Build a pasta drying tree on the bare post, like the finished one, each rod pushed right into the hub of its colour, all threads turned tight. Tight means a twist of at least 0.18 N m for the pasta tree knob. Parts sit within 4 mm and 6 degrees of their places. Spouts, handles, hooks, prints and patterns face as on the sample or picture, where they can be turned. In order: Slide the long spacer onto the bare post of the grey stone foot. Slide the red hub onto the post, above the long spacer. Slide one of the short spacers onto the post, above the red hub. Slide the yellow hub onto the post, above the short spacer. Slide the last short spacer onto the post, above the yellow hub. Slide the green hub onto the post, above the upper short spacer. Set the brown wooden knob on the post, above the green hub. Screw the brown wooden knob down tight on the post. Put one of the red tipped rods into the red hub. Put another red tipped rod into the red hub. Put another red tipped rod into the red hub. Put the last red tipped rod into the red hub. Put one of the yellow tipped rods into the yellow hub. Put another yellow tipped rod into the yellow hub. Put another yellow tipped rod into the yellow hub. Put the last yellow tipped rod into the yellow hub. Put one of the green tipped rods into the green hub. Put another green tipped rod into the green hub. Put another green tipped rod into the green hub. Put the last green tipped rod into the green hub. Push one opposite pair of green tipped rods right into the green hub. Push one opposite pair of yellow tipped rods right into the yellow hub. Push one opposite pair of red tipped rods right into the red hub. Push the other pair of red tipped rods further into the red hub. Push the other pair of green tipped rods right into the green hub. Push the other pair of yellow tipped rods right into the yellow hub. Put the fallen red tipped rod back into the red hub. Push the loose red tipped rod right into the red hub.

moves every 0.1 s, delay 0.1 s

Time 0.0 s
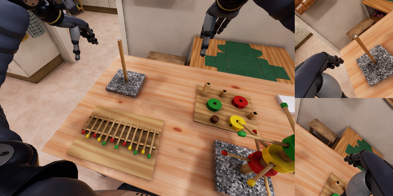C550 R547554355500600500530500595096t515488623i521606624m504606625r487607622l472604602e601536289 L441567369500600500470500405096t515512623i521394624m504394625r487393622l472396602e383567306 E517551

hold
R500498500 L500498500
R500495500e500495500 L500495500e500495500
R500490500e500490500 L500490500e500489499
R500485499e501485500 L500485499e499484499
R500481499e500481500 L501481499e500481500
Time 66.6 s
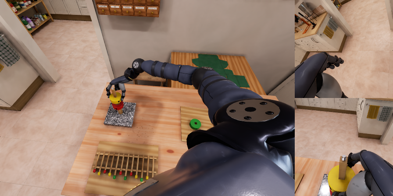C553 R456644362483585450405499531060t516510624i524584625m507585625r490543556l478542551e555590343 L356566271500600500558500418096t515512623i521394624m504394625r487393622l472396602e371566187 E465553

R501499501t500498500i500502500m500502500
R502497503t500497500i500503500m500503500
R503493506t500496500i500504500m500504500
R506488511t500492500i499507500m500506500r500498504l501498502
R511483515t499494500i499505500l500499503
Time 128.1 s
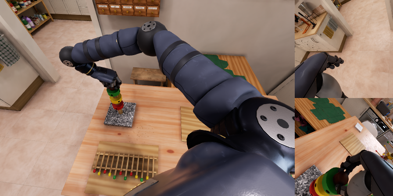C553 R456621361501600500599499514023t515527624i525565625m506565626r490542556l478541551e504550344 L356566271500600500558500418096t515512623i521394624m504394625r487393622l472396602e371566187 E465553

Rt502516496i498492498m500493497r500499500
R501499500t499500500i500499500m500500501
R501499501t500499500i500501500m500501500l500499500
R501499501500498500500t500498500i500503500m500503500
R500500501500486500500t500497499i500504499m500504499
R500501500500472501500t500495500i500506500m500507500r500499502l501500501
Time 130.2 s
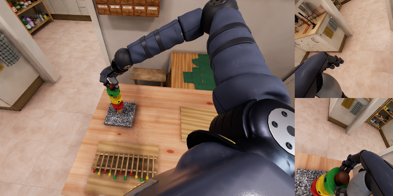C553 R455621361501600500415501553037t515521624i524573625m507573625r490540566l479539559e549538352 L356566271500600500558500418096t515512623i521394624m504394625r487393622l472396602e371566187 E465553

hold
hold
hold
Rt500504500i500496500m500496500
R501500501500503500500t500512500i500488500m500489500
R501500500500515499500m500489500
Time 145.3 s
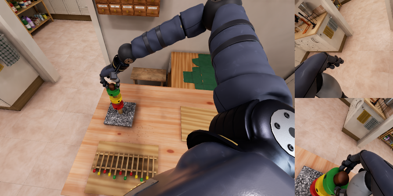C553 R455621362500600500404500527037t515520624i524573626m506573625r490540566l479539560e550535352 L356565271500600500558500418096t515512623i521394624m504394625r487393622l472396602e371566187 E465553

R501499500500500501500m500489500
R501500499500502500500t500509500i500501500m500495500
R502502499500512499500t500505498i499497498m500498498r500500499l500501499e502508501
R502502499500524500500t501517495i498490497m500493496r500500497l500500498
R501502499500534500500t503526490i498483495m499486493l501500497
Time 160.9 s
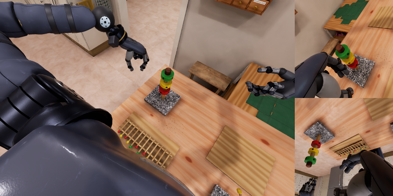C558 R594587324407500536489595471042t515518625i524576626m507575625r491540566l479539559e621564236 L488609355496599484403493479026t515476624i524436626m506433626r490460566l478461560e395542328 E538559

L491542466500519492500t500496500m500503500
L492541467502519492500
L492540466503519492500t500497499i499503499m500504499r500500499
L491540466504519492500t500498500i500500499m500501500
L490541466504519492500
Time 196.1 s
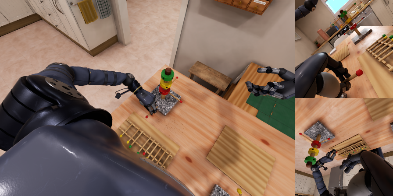C559 R594588324407501536489595471042t515518625i524576626m507575625r491540566l479539559e621564236 L506666333539586466439551560003t515462624i523444626m506444625r490457556l478458551e418592333 E538559

L504485537487500489500e532520502
L504489526491500492500e528517500
L503495514495501496500e520511500
L503497507498500499500e512507501
L501499503499500500500
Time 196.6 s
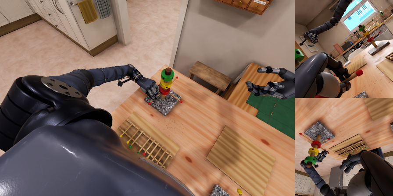C559 R594587324407501536489595471042t515518625i524576626m507575625r491540566l479539559e621564236 L509659348551571451449571549003t515462624i523444626m506444625r490457556l478458551e434602334 E538559

hold
hold
hold
L501500501501499500500
L502500502
L503500503
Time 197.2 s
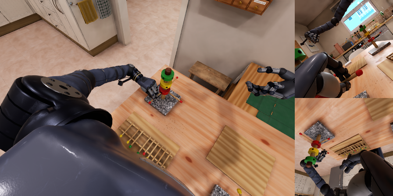C559 R594587324407500536489595471042t515518625i524576626m507575625r491540566l479539559e621564236 L510659349551571451449571549003t515462624i523444626m506444625r490457556l478458551e435602334 E538559

L503500503
L503501503498500498500
L502501502496500496500
L501501502495500494500t500490497i499507497m500506497
L501501502495500494500
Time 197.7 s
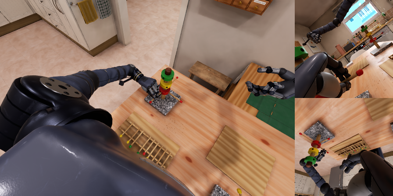C558 R594587324407501536489595471042t515518625i524576626m507575625r491540566l479539559e622564236 L511660350554568449451574547003t516462624i523444626m506444625r490457556l478458551e439604335 E538559

L501500502
L501500502499500499500
hold
hold
L502498501505500505500
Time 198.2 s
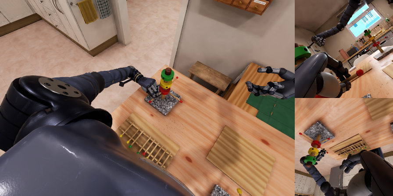C558 R594587324407501536489595471042t515518625i524576626m507575625r491540566l479539559e622564236 L511660350557562446455578543003t515463624i524445625m507444625r490457556l478458551e444606334 E538559

L503498501509499509500
L501498500506499506500
L499499499502500502500t501494498i499502500m500501500
hold
Lt500505501i501501501m500502502r500503510l501503508
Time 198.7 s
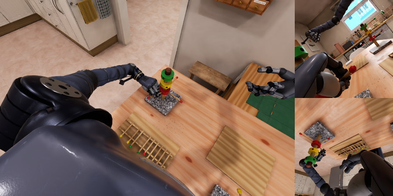C559 R594587324407501536489595471042t515518625i524576626m507575625r491540566l479539559e622564236 L511659351551571452449570549000t515457623i523448624m506448623r490457556l478458551e438603335 E538559

Lt500502501i501499500m500498501
L501501499t501496499i500502499m500501499r500502506l500502505
L501503499t501489497i499503498m499503498r500499498l500499498
Lr500500497l501500497
Lt501496499i499502500m500501500r500500497l501499497
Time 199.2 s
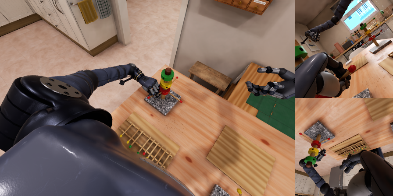C559 R594587324407501536489595471042t515518625i524576626m507575625r491540566l479539559e622564236 L511660350551571452449570549000t515457623i524448625m506448624r490459563l478461558e438603335 E538559

Lt501500500i500501500m500499500r500500497l501499498
Lr500499498l500499498
Lt500499500m500501500
Ll500500501
Lr500500501l500500501
Lt500499499i499500500m500499500
Lt500504500i500495500m500495500r500500502l500500502
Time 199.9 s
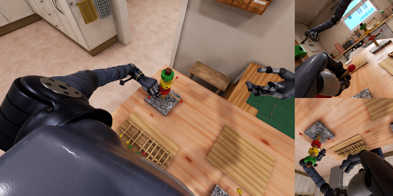C559 R594587324407500536489595471042t515518625i524576626m507575625r491540566l479539559e621564236 L511660350551571452449570549000t515458624i524448625m506448625r490459560l478460555e438603335 E538559

Lt500509501i500491501m500491501r500501505
Lt500510501i500491501m500491501
Li500494500r500501503l500500502
Lr500500502
hold
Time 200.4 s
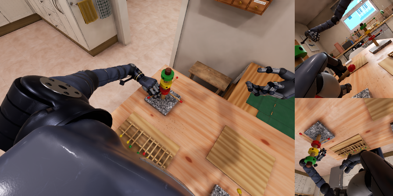C559 R594587324407500536489595471042t515518625i524576626m507575625r491540566l479539559e621564236 L511660350551571452449570549014t515468625i524439625m506438626r490460565l478460557e438603335 E538559

Lt500501500l500500501
Ll501501502
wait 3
L495495502
L487487505
L485486505
L489490503
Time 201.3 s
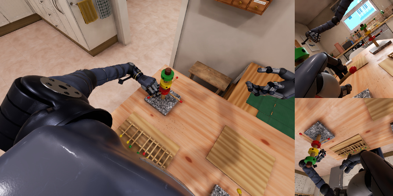C559 R594587324407500536489595471042t515518625i524576626m507575625r491540566l479539559e621564236 L509658351551571452448570549016t515469624i524438625m506437626r490460566l479461560e435602335 E538559

L488488504
L482481507
L474471508502500501500
L466463507504500504500
L469467496509499507500e453460497
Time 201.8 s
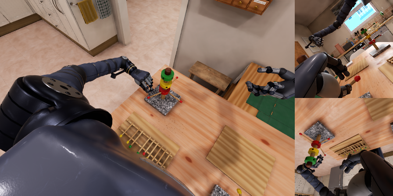C559 R594588324407500536489595471042t515518625i524576626m507575625r491540566l479539559e621564236 L499648355551572453448569550016t515469624i524438625m506437626r490460566l479461560e425596335 E538559

L482479479516499509500e452454493
L496496461517499511500e460458490
L507511449514498512500
L512521445510498512500
L513525446506497511500
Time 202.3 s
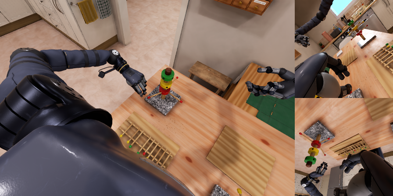C558 R594587324407500536489595471042t515518625i524576626m507575625r491540566l479539559e622564236 L491642342536590475436544563016t515469624i524438625m506437626r490460566l479461560e404575332 E538559

L512526448504497510500
L512527449503497510500
L511528448503498508500
L511529448503499506500
L510530449503499505500
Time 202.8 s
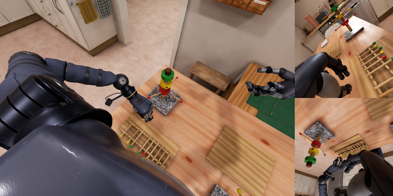C559 R594587324407501536489595471042t515518625i524576626m507575625r491540566l479539559e622564236 L497657313519597485426524563016t515469624i524438625m506437626r490460566l479461560e403578330 E538559

L508531451
L506531457
L504529465e510524490
L502522477
L501514488
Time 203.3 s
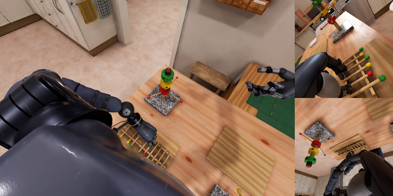C559 R594587324407501536489595471042t515518625i524576626m507575625r491540566l479539559e621564236 L501672290515598487425520563016t515469624i524438625m506437626r490460566l479461560e409594325 E538559

L500508496
hold
L500500500
hold
Lt500499500m500501500
L500501500t500497499m500502499
L500503500t501493498i500502499m500504498r500500498l500500498
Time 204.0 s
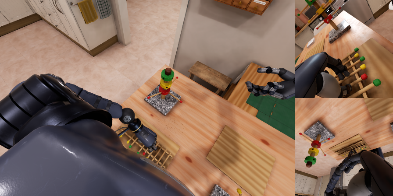C559 R594588324407500536489595471042t515518625i524576626m507575625r491540566l479539559e621564236 L501678285515598487425520563016t515469624i524438625m506437626r490460566l479461560e410596323 E538559

L500506500t500498500i500500501m500501500r499500500l500501500
L500508500501500501500t500496499i500502500m500502500r500500499l500500499
L500509499t500493498i499503499m500503499r500500497l500500497
L500510499t500502501i500501500m500500501r500500501l500500501
L499508500m500498501
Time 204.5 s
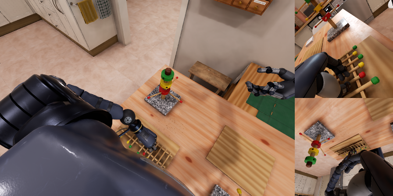C559 R594588324407501536489595471042t515518625i524576626m507575625r491540566l479539559e621564236 L501681285514598488424518563006t515462623i523440625m506441624r490460565l479461558e411598323 E538559

L500505500r500500502l500500502
Lm500499500
hold
hold
L500493500
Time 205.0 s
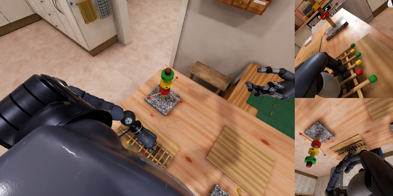C559 R594588324407501536489595471042t515518625i524576626m507575625r491540566l479539559e621564236 L501684285514598488424518563011t515466625i524439625m506440625r490460566l479461559e412600322 E538559

L500486500
L500485500
L499488500
hold
L500498500
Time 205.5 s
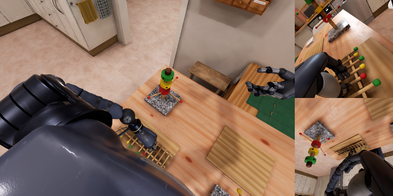C559 R594588324407500536489595471042t515518625i524576626m507575625r491540566l479539559e621564236 L501678285514598488424518563011t515466625i524439625m506440625r490460566l479461559e410597323 E538559

hold
hold
L500496499
L500494498
L500499499
L501505501
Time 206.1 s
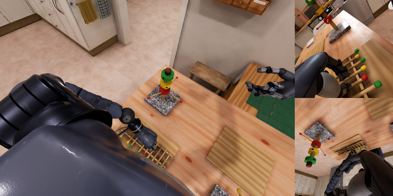C559 R594588324407500536489595471042t515518625i524576626m507575625r491540566l479539559e621564236 L501676285514598488424518563011t515466625i524439625m506440625r490460566l479461559e410596323 E538559

L501505501499500500500
hold
hold
hold
L501502500
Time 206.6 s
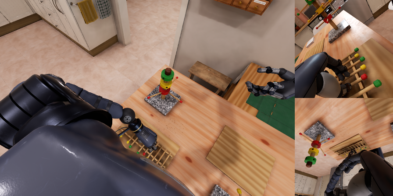C559 R594588324407500536489595471042t515518625i524576626m507575625r491540566l479539559e621564236 L501678285514598487424519563011t515466625i524439625m506440625r490460566l479461559e410597323 E538559

L501505500
L500507500500499500500
L499509500
L499510499
L500509499
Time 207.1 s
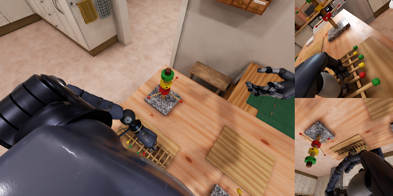C559 R594588324407501536489595471042t515518625i524576626m507575625r491540566l479539559e621564236 L501681285514598487424519562011t515466625i524439625m506440625r490460566l479461559e411598323 E538559

L500507500
L500504500
L500502500
hold
hold
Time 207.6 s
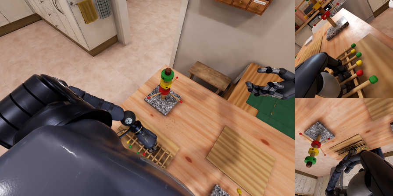C559 R594588324407500536489595471042t515518625i524576626m507575625r491540566l479539559e621564236 L501684285514598487424519562011t515466625i524439625m506440625r490460566l479461559e412600322 E538559

hold
Lt500494500i500505500m500505500
L499500500
L499500500500501499500t500494500i500506500m500505500
Lt500498499i500502499m500501499
Lt500493497i499503498m500503498r500500499
L500500500t501488496i499504498m500504498r500500497l501500497
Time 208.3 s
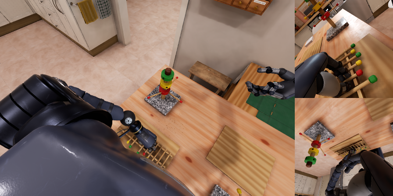C559 R594588324407500536489595471042t515518625i524576626m507575625r491540566l479539559e621564236 L501684285515598487425520563005t515463625i524443626m506443626r490460566l479461559e412600322 E538559

Lt501487496i499505499m500505498
L500499500i499505498r500500497
L500497500i499506498r500500497l501500497
L500494500r500500497
L500491500
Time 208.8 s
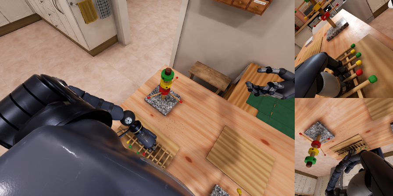C559 R594588324407500536489595471042t515518625i524576626m507575625r491540566l479539559e621564236 L501683285515598487425520563003t515462625i524444625m507443625r490460562l479461556e412599322 E538559

L500488500t501489496r500500497l500500498
L500487500
L500488500
L500491500r499499498l500499499
L500495500
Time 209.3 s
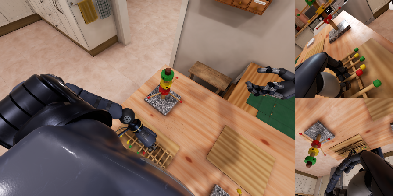C559 R594588324407500536489595471042t515518625i524576626m507575625r491540566l479539559e621564236 L501677285515598487425519563003t515462624i524444625m507443625r491461558l479461553e410596323 E538559

L500498500
L500499500r500499499l500499499
hold
hold
L499488504504503500500m499506497r500498499l500499499
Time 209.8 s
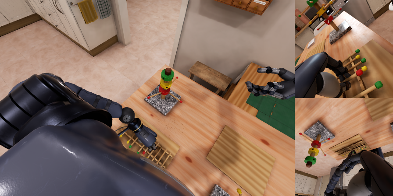C559 R594588324407500536489595471042t515518625i524576626m507575625r491540566l479539559e621564236 L501676285515598487425520563003t515462624i524444625m507443625r490459557l478459551e410596324 E538559

L496476509508507500500
L492469521514511500500
L488467534519514500500
L486470541521515499500
L486477543522514499500
